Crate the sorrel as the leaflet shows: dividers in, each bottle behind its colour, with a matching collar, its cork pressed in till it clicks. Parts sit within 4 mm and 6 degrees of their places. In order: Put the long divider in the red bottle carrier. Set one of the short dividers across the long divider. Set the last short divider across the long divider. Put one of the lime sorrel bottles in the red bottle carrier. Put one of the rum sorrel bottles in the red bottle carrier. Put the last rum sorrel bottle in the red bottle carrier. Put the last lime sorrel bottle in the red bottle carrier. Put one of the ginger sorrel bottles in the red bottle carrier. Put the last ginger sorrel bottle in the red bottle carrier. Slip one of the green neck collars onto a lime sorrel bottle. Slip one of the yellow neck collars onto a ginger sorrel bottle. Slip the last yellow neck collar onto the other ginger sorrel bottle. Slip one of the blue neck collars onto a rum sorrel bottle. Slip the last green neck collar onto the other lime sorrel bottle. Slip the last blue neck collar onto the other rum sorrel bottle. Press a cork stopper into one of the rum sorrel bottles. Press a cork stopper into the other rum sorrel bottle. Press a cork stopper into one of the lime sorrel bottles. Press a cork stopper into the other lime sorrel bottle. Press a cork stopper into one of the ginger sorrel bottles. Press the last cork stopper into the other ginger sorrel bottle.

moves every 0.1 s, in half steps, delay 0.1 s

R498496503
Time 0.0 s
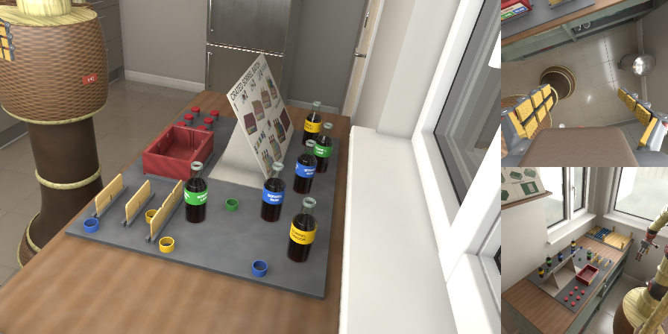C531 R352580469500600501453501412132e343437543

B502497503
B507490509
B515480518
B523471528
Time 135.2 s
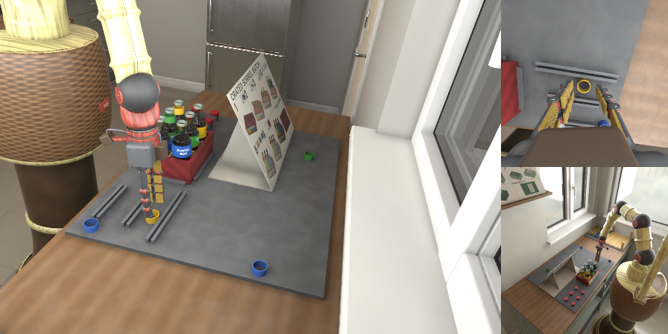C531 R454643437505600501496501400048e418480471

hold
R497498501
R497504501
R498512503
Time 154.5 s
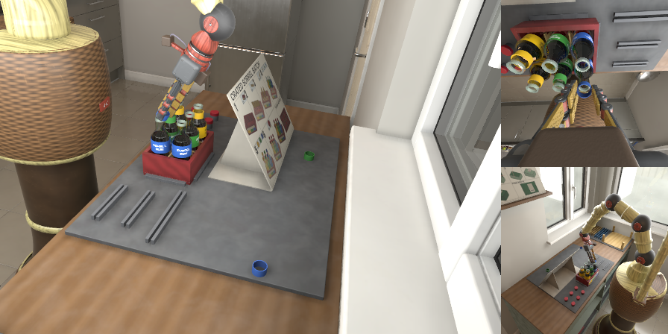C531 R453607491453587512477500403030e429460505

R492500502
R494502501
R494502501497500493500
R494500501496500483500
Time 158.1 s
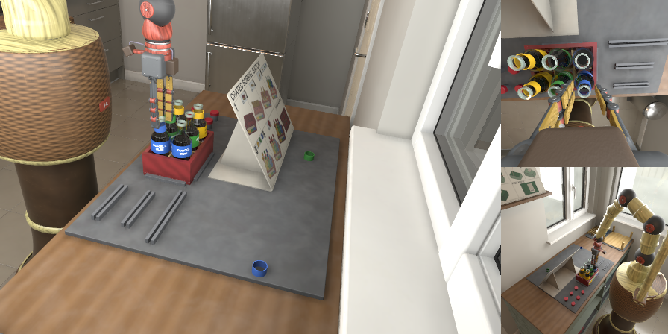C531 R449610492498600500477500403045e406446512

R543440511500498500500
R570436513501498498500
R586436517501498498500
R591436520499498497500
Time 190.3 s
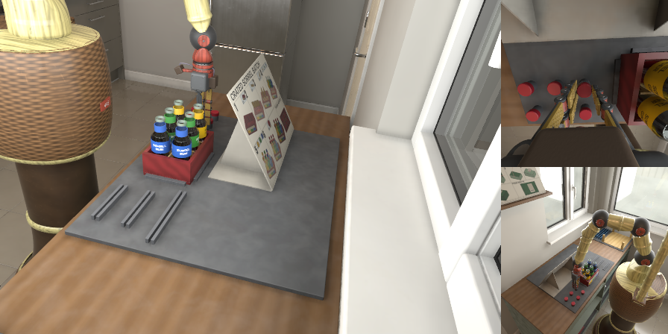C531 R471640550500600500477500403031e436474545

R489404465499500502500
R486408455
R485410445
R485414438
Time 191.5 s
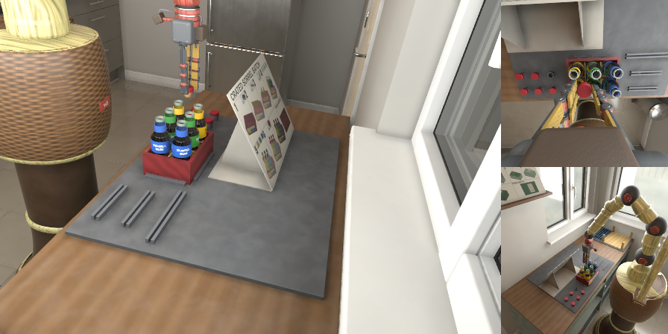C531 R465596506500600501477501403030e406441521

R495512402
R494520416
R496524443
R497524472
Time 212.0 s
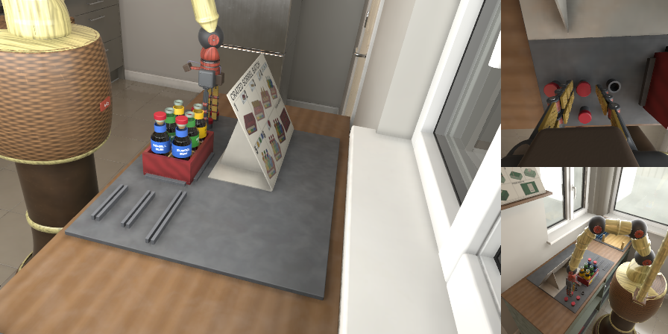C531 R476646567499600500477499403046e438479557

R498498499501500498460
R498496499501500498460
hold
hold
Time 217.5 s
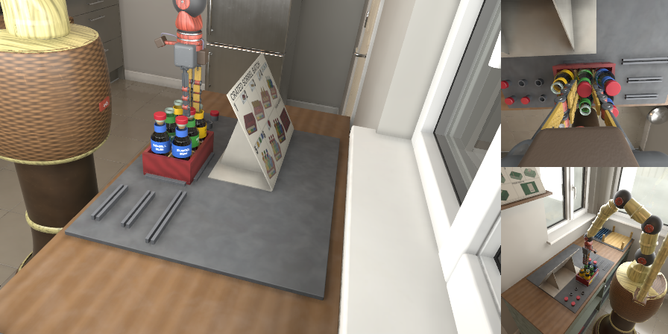C531 R467609503500600500477500403031e415449517

R493522500
R493522500
hold
hold
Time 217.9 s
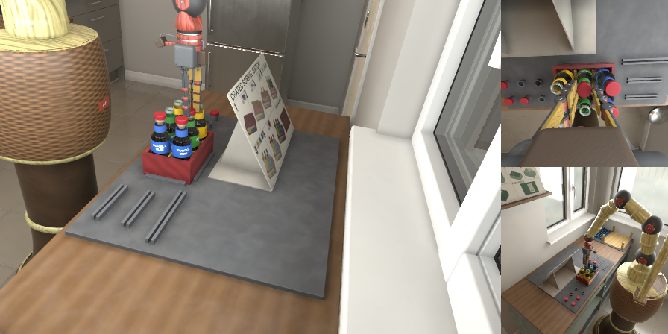C531 R467609503500600500477500403031e416450517

R494512501
R494504501502500501515
hold
R496502500
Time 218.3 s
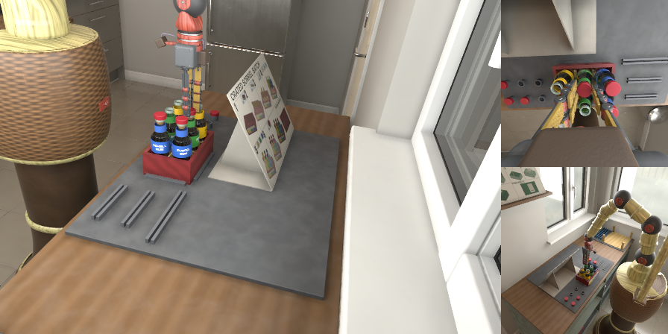C531 R468609503500600500477500403031e416450517

hold
R497496501
hold
R497494501
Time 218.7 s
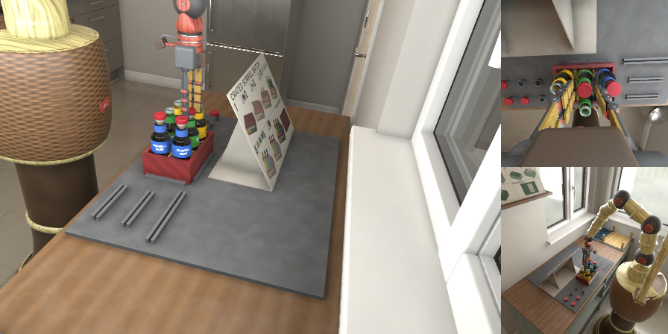C531 R467610503499600501477500403046e416450517

R498476499
R497460501
R497454512500500500503
R498460529
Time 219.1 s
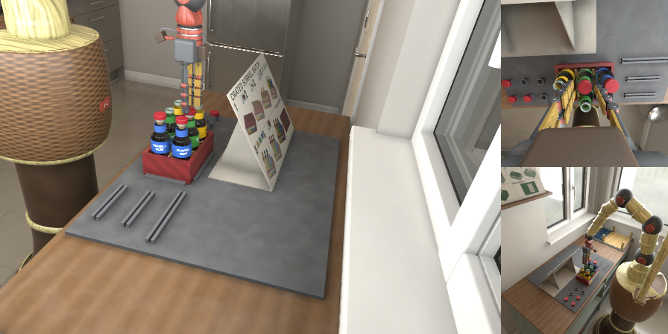C531 R467604503500600501477500403046e413447518

R500472559
R500486585
R499506599
R500522602
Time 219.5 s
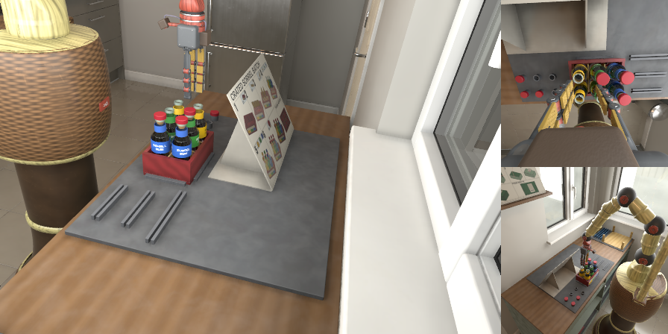C531 R468601520500600500477499403049e410444527

R494538596
R490548591
R486556586
R483560584
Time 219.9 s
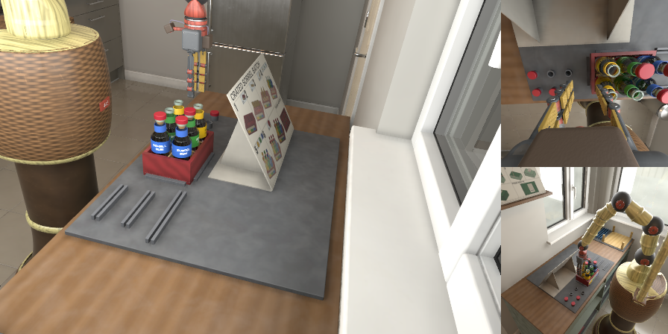C531 R467609538499600499477499403049e415447535

R478562580
R476562579
R476562579
R474564578
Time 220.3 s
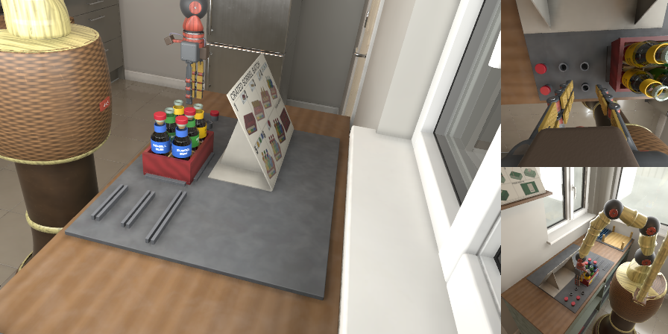C531 R463623556499600499477499403049e422456546

R474564571
R477560563
R482548543
R491534522
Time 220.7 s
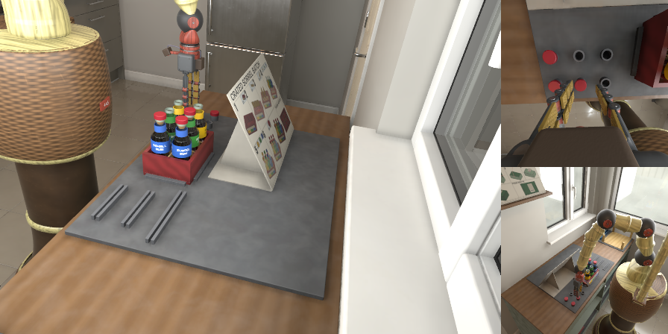C531 R458637571499600499477499403049e428468560

R494518506
R497504498
hold
hold
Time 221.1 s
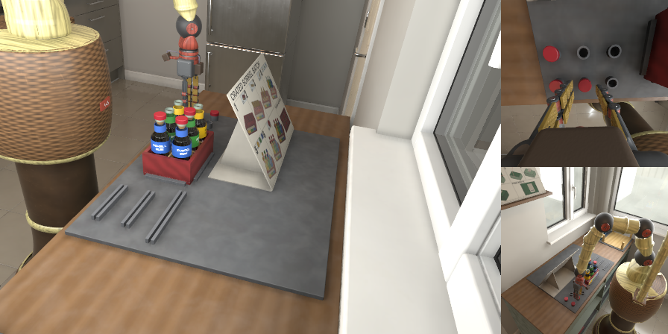C531 R458640572500600500477500403049e429470561

hold
R498498499
hold
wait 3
R497506498
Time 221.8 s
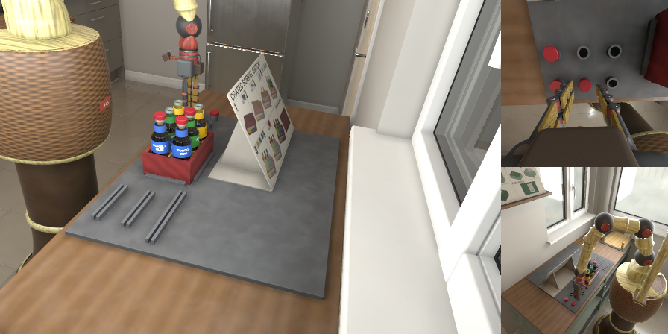C531 R458640572500600500477500403049e429470561

R498514496
R499522497
R501522498500500500460
R498518499500500500460
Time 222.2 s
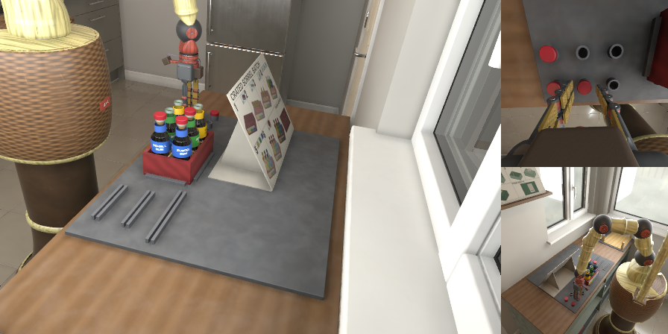C531 R458644572499600500477500403049e430473561

R497510498501500498460
hold
Re493510500
R498496499500500500460
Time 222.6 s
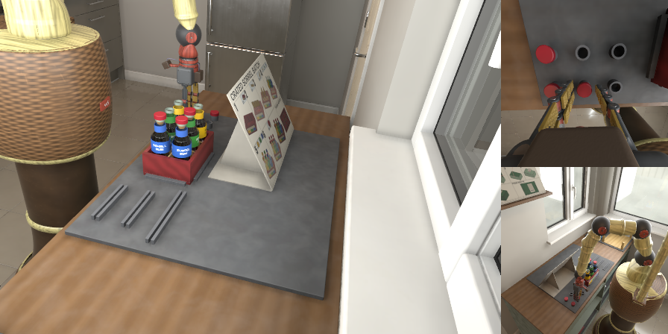C531 R458646572500600500477500403041e431476562

R498498499500500500460
hold
hold
R498480499
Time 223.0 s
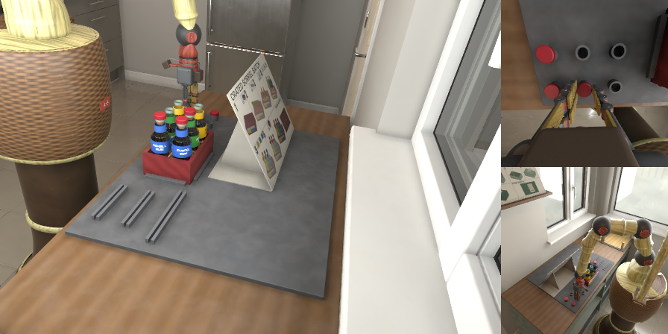C531 R458646572500600500477500403031e431476562

R498460496
R498450489
R493448474
R492442452
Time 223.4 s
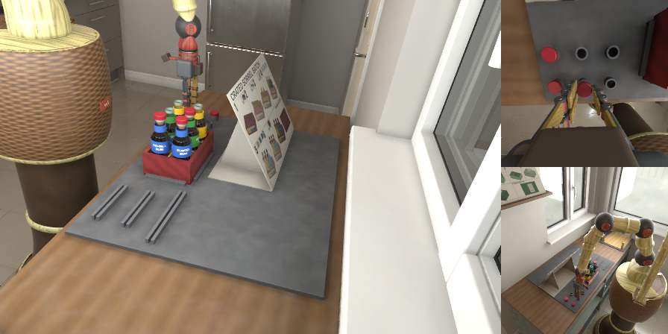C531 R458639570500600500477500403031e428470560

R491434435
R490430425
R490428423
R490426423
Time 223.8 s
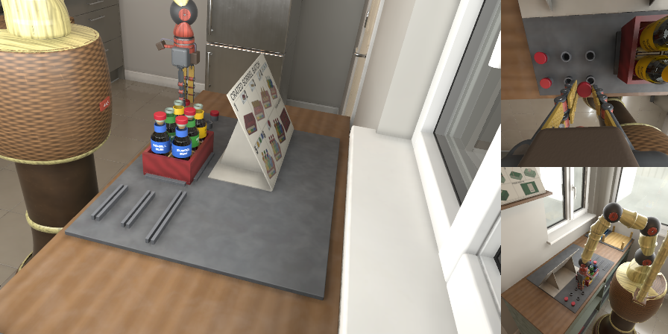C531 R456625557500600501477501403031e421459549

R490424425
R490424425
R493426425
R493432417
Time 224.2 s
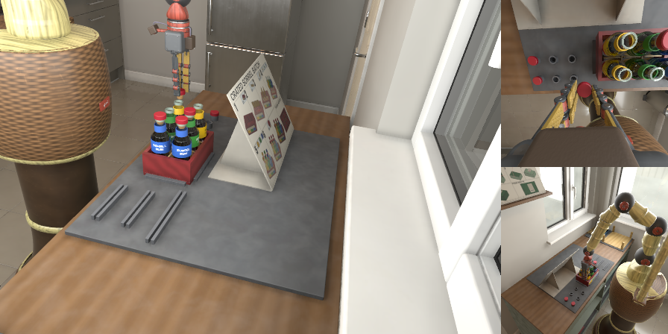C531 R454609541500600501477501403031e410447538

R493440413
R494456404
R495474400
R495494402
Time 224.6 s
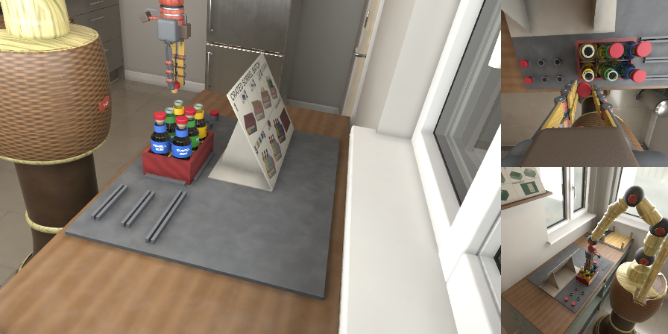C531 R453599523500600502477502403031e400439529

R498506413
R497518441
R498520470
R498514489
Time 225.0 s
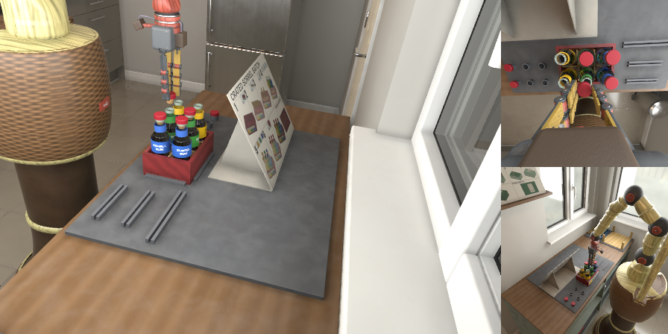C531 R453602507499600501477501403031e402441521

hold
hold
hold
hold
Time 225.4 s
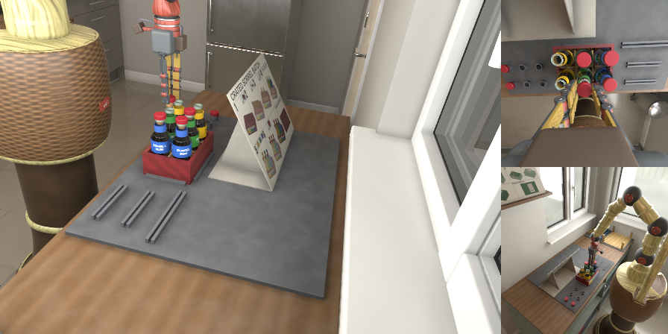C531 R453602507500600501477500403031e403442521

hold
hold
R498500499
R498504499
R498508499
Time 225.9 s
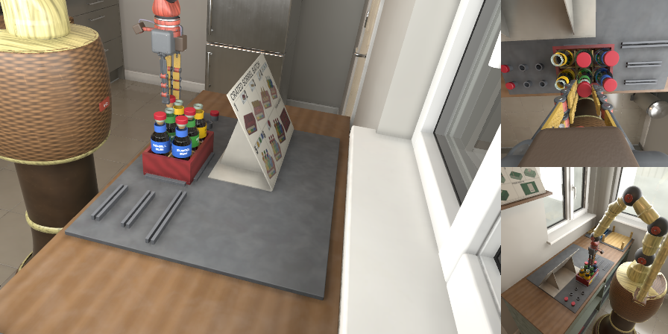C531 R453602507500600501477501403031e403442520

R497508501
R497508501
R498508499
R497508498
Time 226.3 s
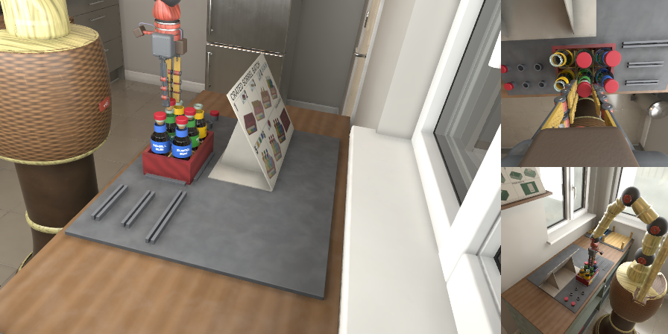C531 R453605507499600501477501403031e405443520

R498508499
R498508499
R498510499
R498510499
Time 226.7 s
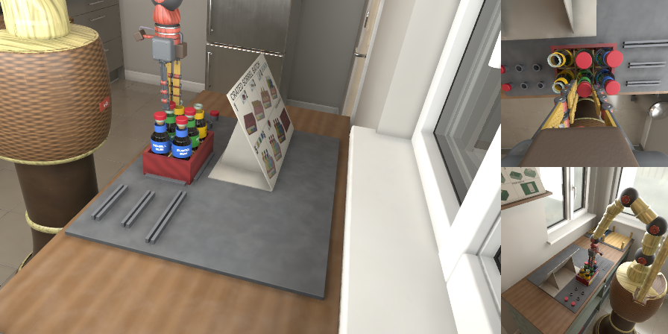C531 R453607507500600501477501403031e407445519

R496508500
R496508500
R494514501
R494518501
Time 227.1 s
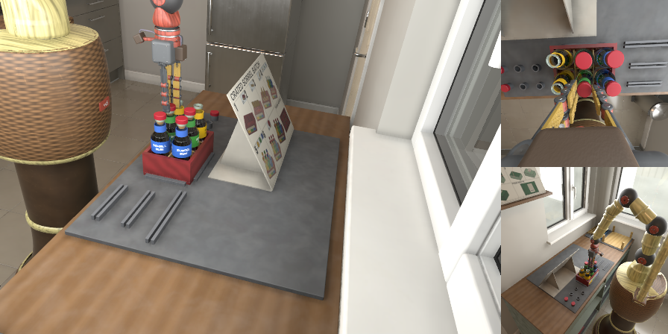C531 R453609507500600501477501403031e408446519

R493524500
hold
R500498500500500500500
R498498499
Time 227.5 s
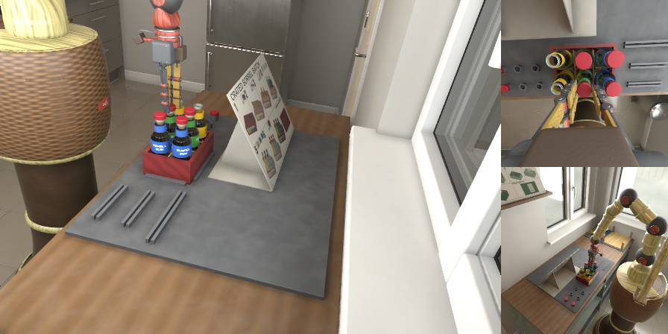C531 R453609507500600500477500403031e408446519

hold
hold
hold
hold
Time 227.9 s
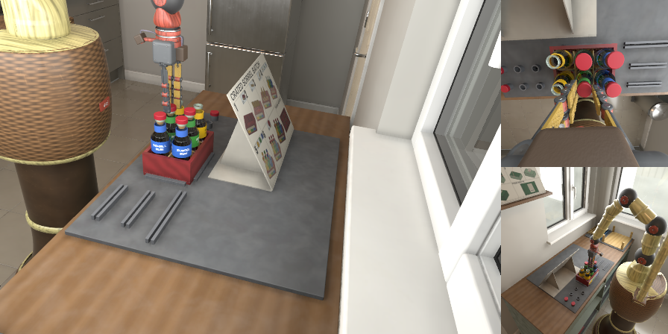C531 R453609507500600500477500403031e408446519

R494498501
R494498501499500502515
R496498500
hold
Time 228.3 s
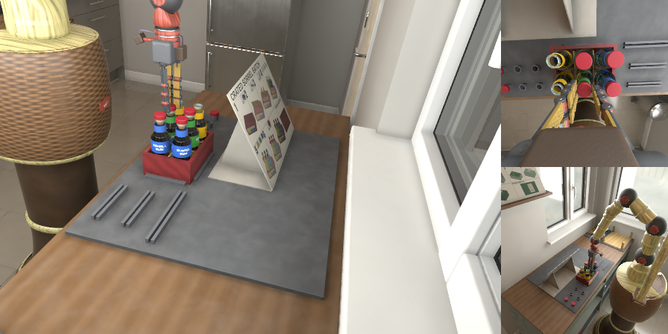C531 R453609507500600500477500403031e407446519

hold
hold
hold
R498494499
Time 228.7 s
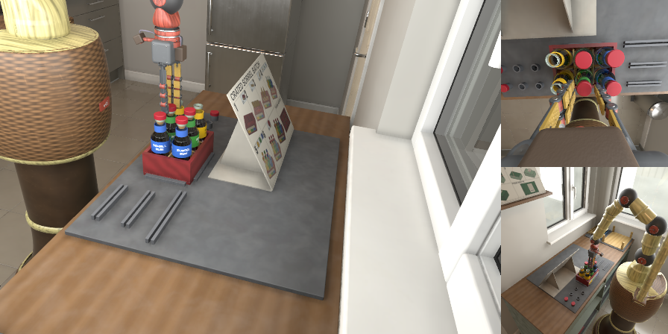C531 R453609507500600500477500403046e408446519

R498476499
R500458504
R505454522
R513464546500500500503
